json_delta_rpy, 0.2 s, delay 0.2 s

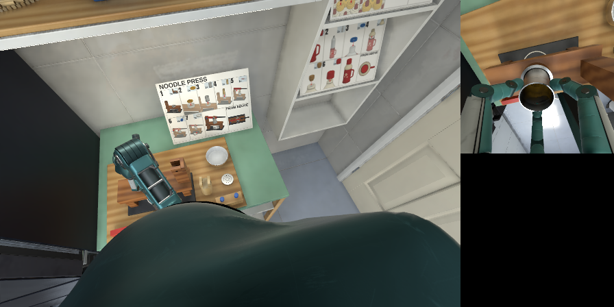R 493 116 200, 0 0 -100, -83 -56 0, 50, tips 0 -35 151, 28 16 152, -28 16 152. Base. Camera 88 -30 890, 44 -22 -87, -45 -89 0

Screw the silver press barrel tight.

{"arm": {"grip": 0.37, "thumb": {"thumb_x": 0.0, "thumb_y": -4.6, "thumb_z": 0.7}, "index": {"index_x": 5.0, "index_y": 3.4, "index_z": 1.3}, "middle": {"middle_x": -5.0, "middle_y": 3.4, "middle_z": 1.3}}}
